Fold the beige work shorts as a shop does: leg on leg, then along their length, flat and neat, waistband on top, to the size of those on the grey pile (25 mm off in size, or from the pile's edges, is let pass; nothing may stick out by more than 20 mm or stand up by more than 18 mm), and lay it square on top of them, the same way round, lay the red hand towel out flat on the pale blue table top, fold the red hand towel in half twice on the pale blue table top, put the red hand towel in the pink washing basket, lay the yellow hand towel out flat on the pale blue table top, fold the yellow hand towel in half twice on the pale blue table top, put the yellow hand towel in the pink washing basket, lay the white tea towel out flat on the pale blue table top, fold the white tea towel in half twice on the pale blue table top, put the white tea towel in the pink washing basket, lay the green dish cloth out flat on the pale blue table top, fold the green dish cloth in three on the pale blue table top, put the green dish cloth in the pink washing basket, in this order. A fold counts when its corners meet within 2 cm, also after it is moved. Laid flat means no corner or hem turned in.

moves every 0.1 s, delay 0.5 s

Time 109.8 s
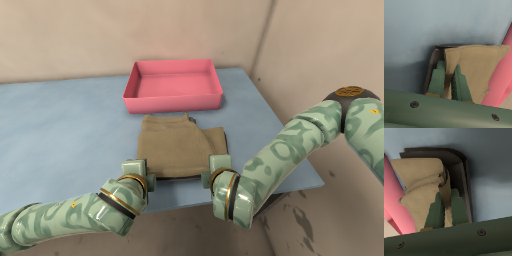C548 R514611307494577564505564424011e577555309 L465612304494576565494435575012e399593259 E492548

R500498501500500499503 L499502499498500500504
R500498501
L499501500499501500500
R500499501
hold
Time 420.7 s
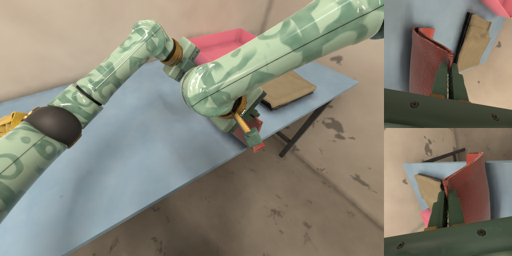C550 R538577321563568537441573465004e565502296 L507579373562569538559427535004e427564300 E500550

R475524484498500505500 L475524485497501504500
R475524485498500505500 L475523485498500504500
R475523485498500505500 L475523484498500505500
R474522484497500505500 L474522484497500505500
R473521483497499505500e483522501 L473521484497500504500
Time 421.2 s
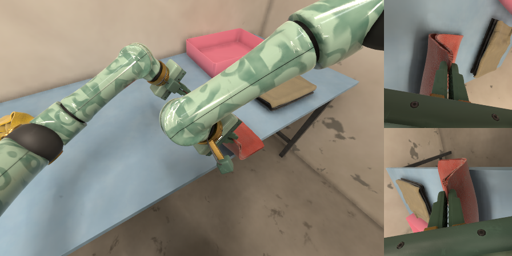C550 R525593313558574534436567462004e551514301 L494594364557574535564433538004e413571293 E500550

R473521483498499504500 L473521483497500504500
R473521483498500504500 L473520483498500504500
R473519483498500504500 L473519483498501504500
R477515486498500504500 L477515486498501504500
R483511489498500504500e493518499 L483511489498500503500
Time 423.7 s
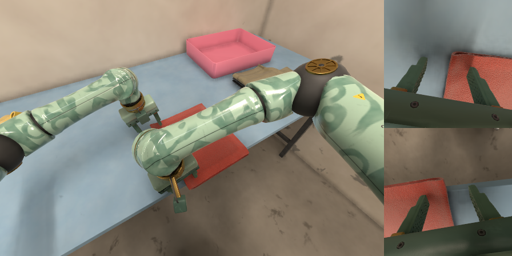C550 R492616293513599508415516449065e552543305 L461617345514599508585484551065e401567290 E500550

R501476500499497500500e503486500 L494476495501497500500
R501466500500496499500e502477500 L492465493500495501500
R502464500500494499500 L493464492500494500500
R505473502502491497500 L497473494503491498500
R509485505505489495497 L502485496506489495497
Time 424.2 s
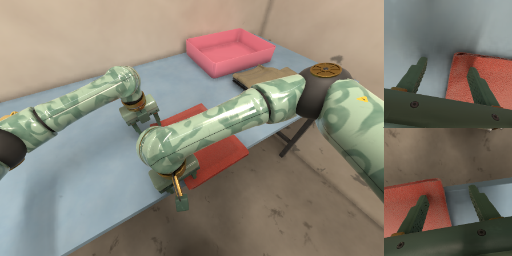C550 R491616293512599507415514449065e553543305 L461617345512599507585486551065e402567290 E500550

R516491509507487494500 L506491495507487494500
R522493513508487493500 L509493494507487494500
R528494516508487493500 L511494493508487494500
R530494517508486493500e523497500 L512495491508486493500
R531495518508486493500 L512496489508486493500
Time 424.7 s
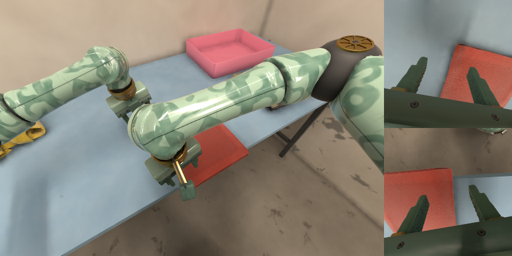C550 R494600294514598512424519438062e554532305 L458602342514598514576481562064e395559289 E500550

R529496518508487493497 L512497488508487494500
R526496517508487493497 L511497488508487494497
R523497515508487493500 L511498488508487494496
R518498512508487495500 L510499488509487495500
R513499511509487496497 L508500488509486497500
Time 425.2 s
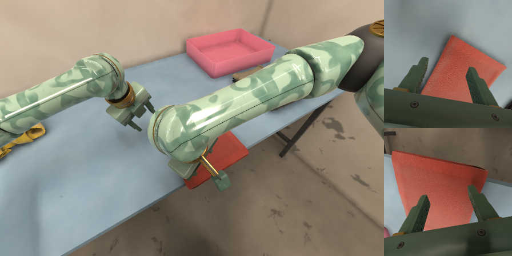C550 R508597303520593531445537425062e564529305 L464598337520593532555463575062e390561285 E500550

R511500510510486497500 L507500486509486498500
R509500509510486498497e519514497 L506501485510487498495
R508501508510487498500e518518496 L505502484510487498500
R507503508510487497500e518517496 L505503483510486498500e514518501
R505503508510486498500 L504504482510486498500
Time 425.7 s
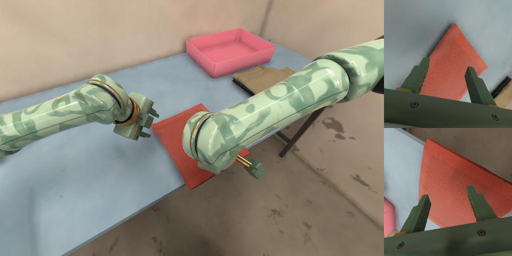C550 R519596311519585549468553421056e575529303 L469598331518584550532446578058e390564283 E500550

R503504507509487498497 L504504481510487498497
R502503504508489498500 L504504484508489499500
R500502502506492499500 L503503488506492499500
R500501501 L501501493
R500501500501499500500 L500500498501498500500
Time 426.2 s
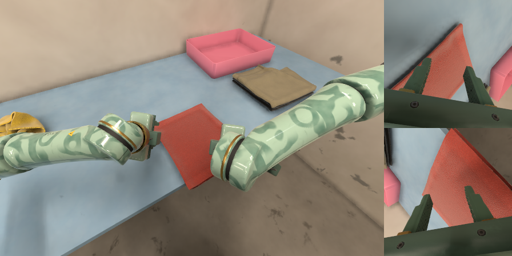C550 R523598316507573568491568427053e585538301 L471599322507573568510432573053e396572283 E500550

R500500500
L500500500
hold
B499496504
B497489510
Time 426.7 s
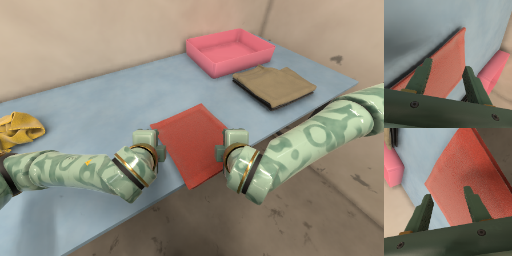C550 R523599317500567574500574433050e589542299 L472600317500567574500426567050e402579283 E500550

B495481518
B493474525
B492467532
B491461538
B490456542
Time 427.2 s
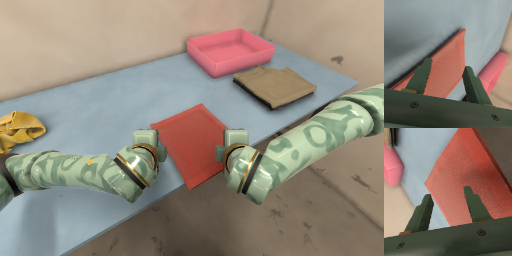C550 R524599317500567574500574433050e589542299 L473600317500567574500426567050e403579283 E500550

B489452546
B488448550
B487445553
B487444553
B488445552
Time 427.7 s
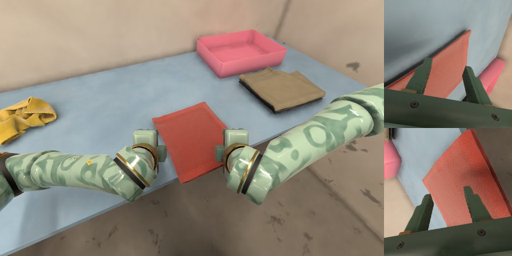C550 R523599317500567574500574433050e588542299 L473600317500567574500426567050e401579285 E500550

B488446551
B488449549
B489453546
B490457542
B491462536
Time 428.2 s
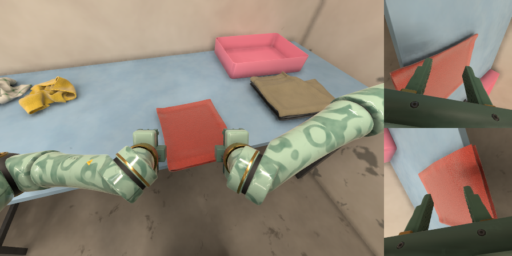C550 R523599318500567574500574433050e589542300 L472600317499567574500426567050e402579283 E500550

B493469530
B494476523
B496483516
B497491509
hold
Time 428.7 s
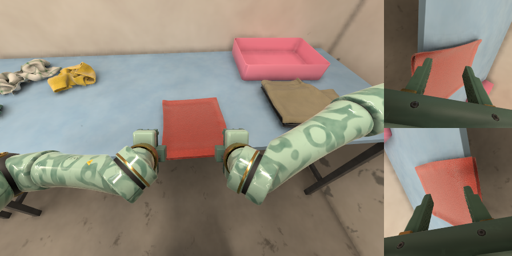C550 R523599317500567574500574433050e589542299 L472600317499567574500426567050e402579283 E500550

hold
hold
hold
hold
hold
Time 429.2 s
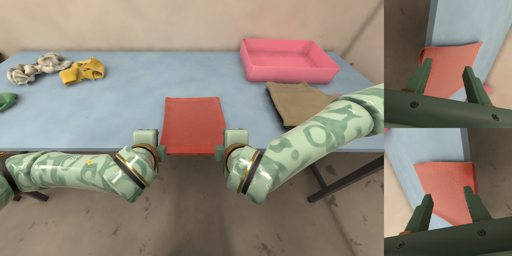C550 R523599317500567574500574433050e588542299 L472600317499567574500426567050e402579283 E500550

R501504498502500500500 L502504499502500500500
R502509497505500500500 L505509498505500500500
R503515496508501500500 L507515496508501500500
R503518495510501500500 L507520496509501500500
R503520495510500500500 L506522497510501500500
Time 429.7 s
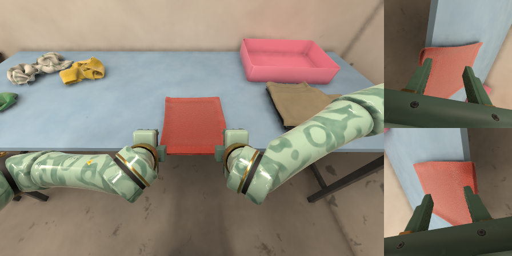C550 R523599317500567574500574433050e589542299 L472600317499567574500426567050e402579283 E500550

R502521496511500500500 L505522498511501500500
R501524498511500500500 L502523500511501500500
R500524500511500501500 L500524501511501500500
R500521500511500500500e498532489 L500521501511501500500e504503500
R500516501509500500500e502529488 L501515502509501500500
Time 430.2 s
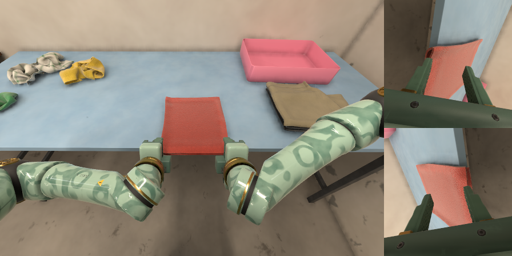C550 R525607316501556583500583444050e586553299 L476609316500556583500417556050e404584281 E500550

R501510510505500500500e503511494 L500508511505500500500
R501505519 L499505519
R500502521 L499502521
R500500518500500500500 L500500517500500500500
R500499510e501495502 L500499510
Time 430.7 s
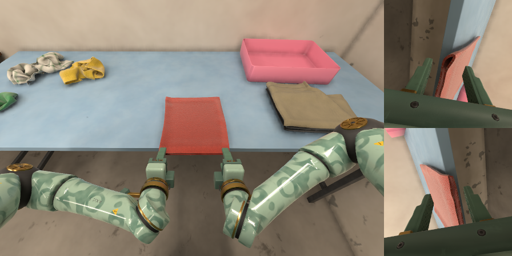C550 R525619316501539592499592461050e584569294 L477620316502539592500408539050e405586280 E500550

hold
hold
hold
R500500499500500500490 L500500499500500500490
hold
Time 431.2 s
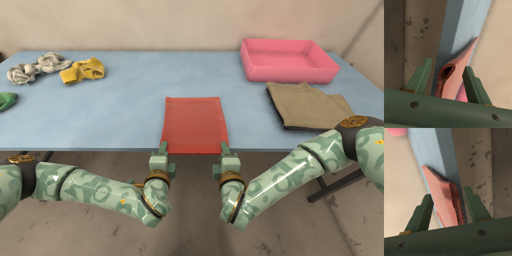C550 R525620325501537593499593463050e584565296 L477622325501537593500407537050e406582283 E500550

R500499500
R500499500 L500499500
R500499500500500500490 L500499500500500500490
hold
hold
hold
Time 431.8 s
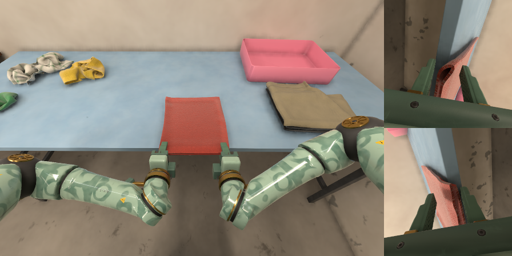C550 R525620325501537593499593463040e584565296 L476622325501537593500407537040e406582283 E500550

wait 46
R500499499500500500490 L501499499500500500490
hold
L500499500
hold
hold
hold
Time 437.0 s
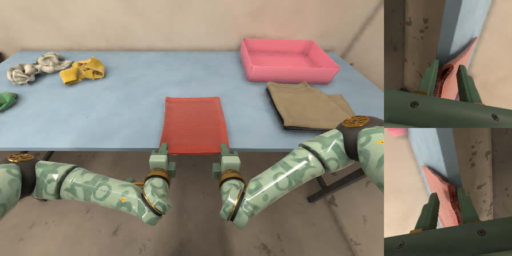C550 R525620325501538593499593462030e584565296 L476621325501538593500407538030e406582283 E500550

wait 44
R501499500500500500490 L500499499500500500490
hold
L500500500500500500497
L500500500
hold
hold
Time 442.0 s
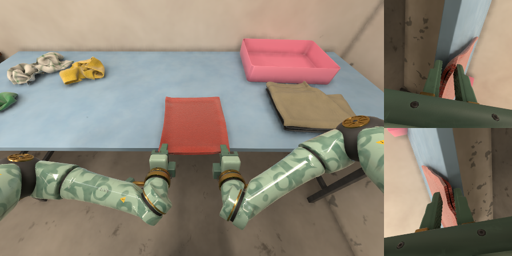C550 R525620325501538593499593462020e584565296 L477621325501538593500407538020e406582283 E500550

hold
hold
L500500499500500500505
hold
L500500500500500500497
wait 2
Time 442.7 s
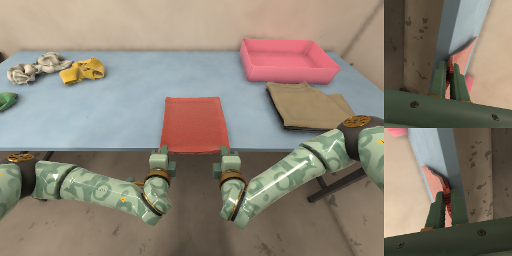C550 R526620325501538593499593462010e584565296 L477621325501537593500407537008e406582283 E500550

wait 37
R500500500500500500495 L500500499500500500495
R500499500500500500495 L501499499500500500495
hold
L500501499
hold
R500500499500500500490
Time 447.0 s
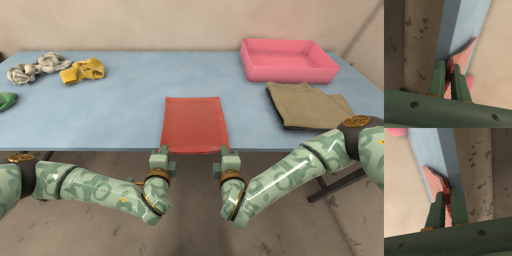C550 R526620325501538593499593462010e584565296 L477621325501537593501407537011e406582283 E500550

hold
hold
hold
hold
R500499500
hold
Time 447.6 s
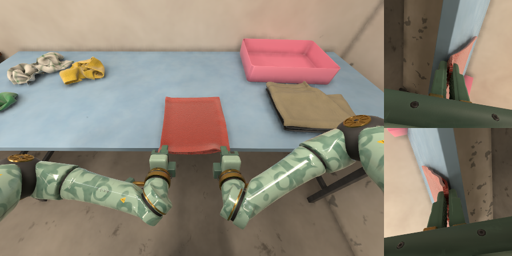C550 R526620325501538593499593462005e585565296 L477621325501537593500407537006e406582283 E500550

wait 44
R500495502497500500500 L500496502495500500500
R500490504493500500500 L500491504491500500500e497488507
R500484508489500499500 L499485507488500500500e495481510
R500480510486500499500 L499481510485499500500e495478511
R500479511483500500500 L499479511483499500500
R500480512483501500500 L500479512482500500500
R500480514483501500500 L500479513482500500500
R500480515482500500500 L499480514482500499500
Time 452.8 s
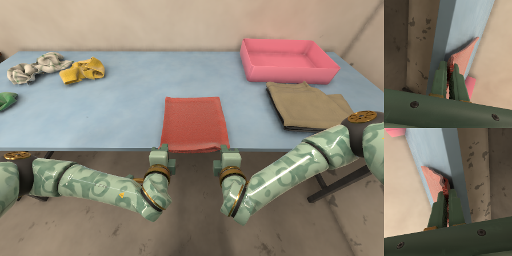C550 R526617326501544590499590456005e586558298 L477618326501544590501410544006e405578286 E500550

R500481515482500500500 L499481515483500499500
R500483516482500500500 L499482515483500500500
R500486516482501500500 L500485515482500500500
R501488516483501500500 L500488516482500500500
R501490517483500500500 L500489517482500500500
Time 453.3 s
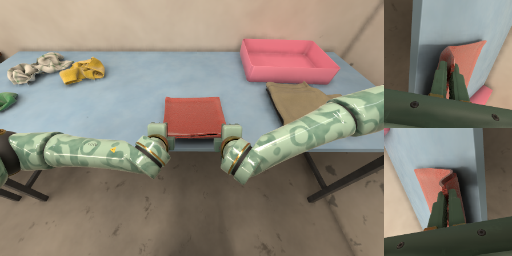C550 R525607332502566575500575434005e589541299 L476609333501567574501426567006e403568290 E500550

R500491517482500500500 L500490517483500500500
R500492517482500500500 L500491517483500499500
R500492517483500500500 L499492517483500500500
R500494518483500500500 L499492518483500500500
R501495518483500499500 L500494518483500500500
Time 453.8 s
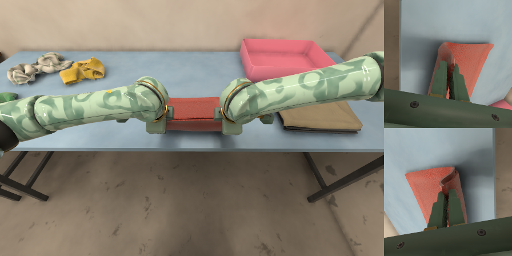C550 R525598342501588548499548412004e591528298 L476600342500589547502453588006e407554297 E500550

R500496515486500500500 L500496516486500500500
R500497511490501500500 L499498511491500500500
R500499505 L499498505496499500500
R500499501499500500500
L500499499500500500500
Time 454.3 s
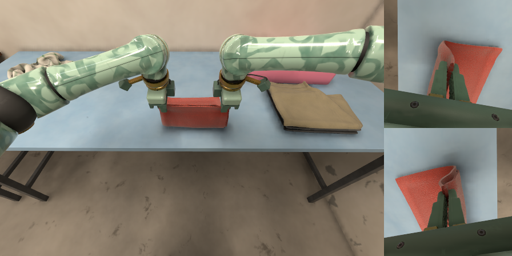C550 R525594352500598518499518402004e581528302 L476596352500599516502484599006e418548302 E500550

L500500499
hold
hold
hold
hold
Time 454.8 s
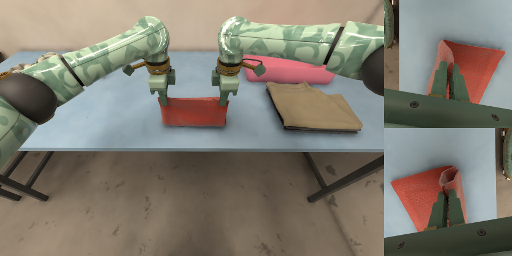C550 R524593356500600506499506400004e576530303 L476595356500600504501496600006e424546303 E500550

R500500498 L500499498 B501500500
R500500497 L500499497 B502500500
R500499496 L500499496 B503500500
R500499495 L500500496 B504500500
R500499494 L500499494 B506500500
R500500493 L500500493 B507500500
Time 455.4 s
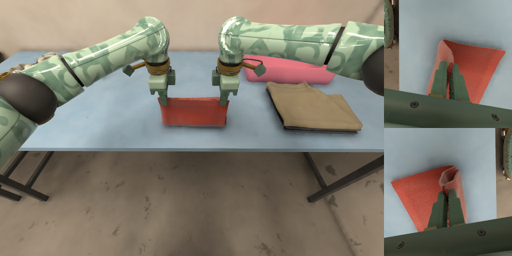C550 R524593356500600506499506400004e576530303 L476595356500600505501495600006e424547303 E500550

R500500492499500500500 L500500493 B507500500
R500500491 L499500491 B508500500
R500499490 L499498490 B509500500
R500499490 L500499489 B511500500
R500500489 L500500489 B512500500
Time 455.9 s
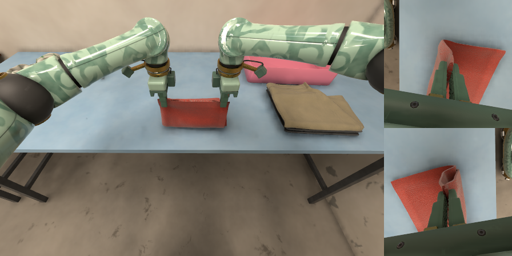C550 R524593353500600506499506400004e578529302 L476595354500600505501495600006e422547303 E500550

R500500487e506493497 L500500488 B512500500
R500499486 L500499487 B512499500
R500498486 L500498486 B513499500
R500499486 L500499485 B514500500
R500500486 L500500485 B515500500
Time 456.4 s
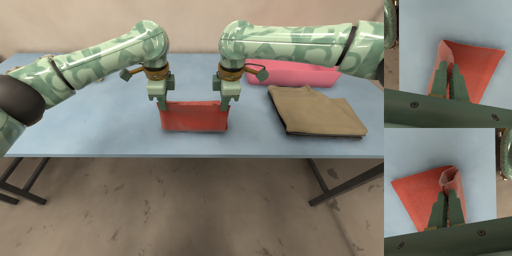C550 R524593348500600506499506400004e581528302 L476595349500600505501495600006e418547302 E500550

R499499484 L499500485 B516500500
R500499483 L500499484 B516500500
R501500483 L500499483 B516500500
R500500483 L500499483 B517500500
R499499483 L500499483 B517500500
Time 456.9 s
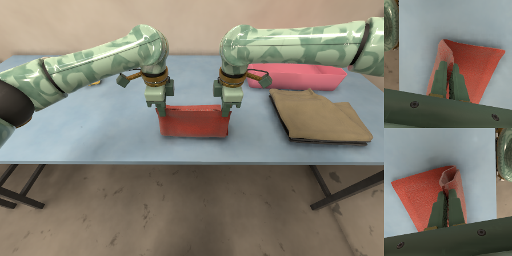C550 R524593342500600505499505400004e583525299 L476595342500600505501495600006e415546300 E500550

R500499483 L500500483 B517499500
R500499482500500500500 L500500482 B517499500
R500499482 L500499482 B518500500
R500500483 L500499483 B518500500
R499500483 L499500483 B518500500
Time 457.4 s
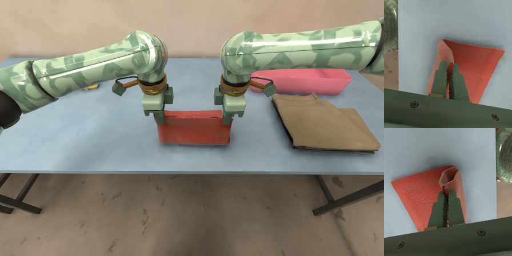C550 R524593332500600505499505400004e587523298 L476595333500600505501495600006e410545299 E500550

R500499482 L500500482 B517500500
R500499482 L500499482 B517500500
R499499483 L500499483 B517500500
R500500484 L500500484 B517500500
R500500484 L500500484 B516499500
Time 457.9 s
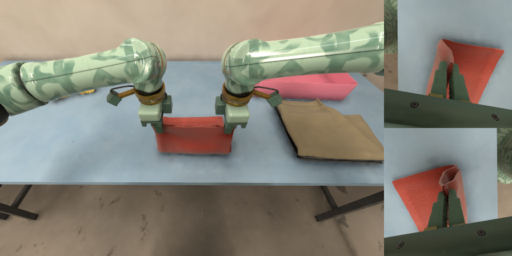C550 R524593323500600506499506400004e590522297 L475595324500600504501496600006e406544298 E500550

R500499484 L500499484 B515499500
R500499484 L500499484 B515500500
R500499485 L500500485 B515500500
R499500486 L499500487 B514500500
R500500486 L500499487 B513500500
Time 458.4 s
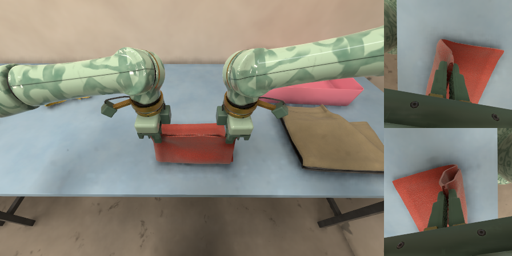C550 R524593315500600505499505400004e591520295 L475596316500600504501496600006e404543296 E500550

R500499486 L501499486 B513500500
R500499488 L500500488 B512500500
R500500490 L500500490 B511500500
R500500490 L500499490 B510500500
R499499490 L500499490 B509500500
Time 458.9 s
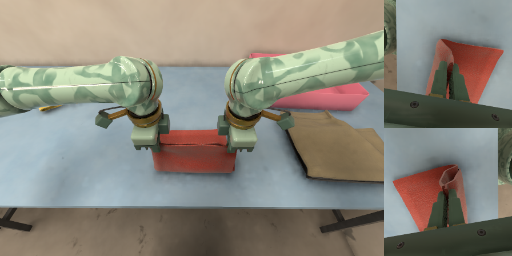C550 R524593307501600505499505400004e592518295 L475595307500600504501496600006e403542296 E500550

R499499491 L500500491 B508500500
R500499493 L500500492 B507500500
R500500494 L500499494 B506500501
R500500495 L500499495 B505499500
R500499495 L500499495 B504499500
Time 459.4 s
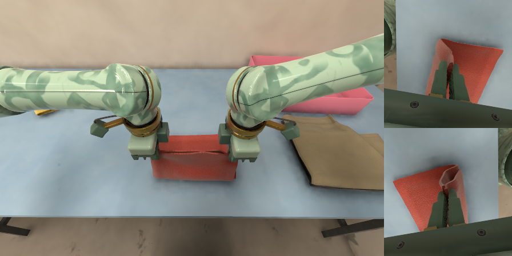C550 R524593301501600505499505400004e592517295 L475595302500600504501496600006e402541296 E500550

R500499496 B503500500
L500500498
hold
hold
hold
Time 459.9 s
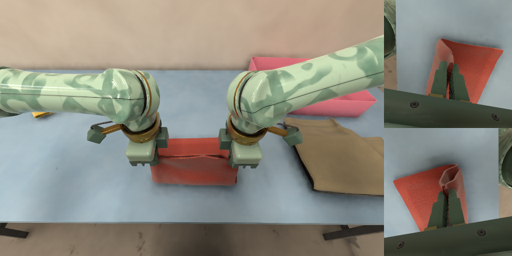C550 R524593299501600505499505400004e592517294 L475595299500600504501496600006e402541296 E500550

hold
hold
hold
hold
hold
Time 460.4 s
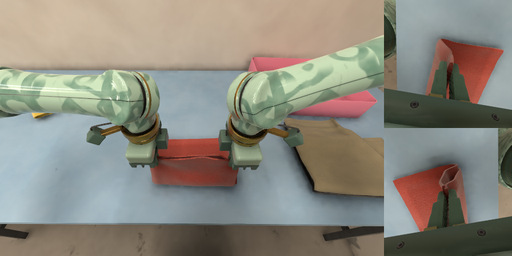C550 R524593298501600505499505400004e592516295 L475595299500600504501496600006e402540296 E500550

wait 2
R500501503497500500500 L500501503497500500500
R500503508494499500500 L500502507494499500500
R500506514490499500500 L500504512490499500500
R501507517487499500500 L500505515488499500500
R501508518486499500500 L499506517487499500500
R500509518486499500500 L499507517487499499500
R500509518487499500500 L499508516487499499500
R500510517487499500500 L500509516488499500500
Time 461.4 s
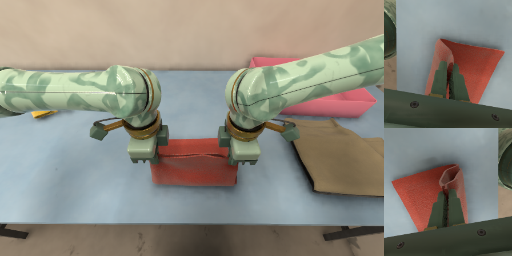C550 R524594301501600497500497400004e592519295 L475597302500600496501504600006e403542296 E500550

R500510517488500500500 L500510516488499500500
R500511517489500500500 L499511517489500500500
R499512517490500500500 L499512516490500500500
R499513516490500500500 L499513516490500500500
R500513516490500499500 L499513515490500499500
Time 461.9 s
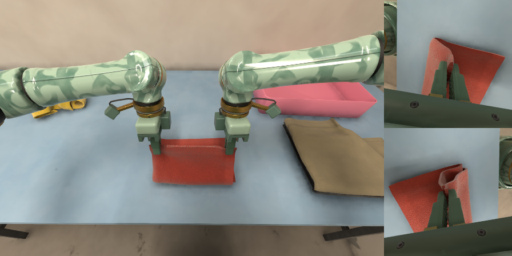C550 R524599311501596472502472404004e587527299 L475601311501596472499528596006e407545298 E500550

R500514516490500499500 L499513515491500499500
R499515515491500500500 L499515514491500500500
R500516513493500500500e477526503 L500516513492500500500
R500513510494500499500e480525500 L500513510494500500500
R500510507496500499500e483519500 L500510507496500500500
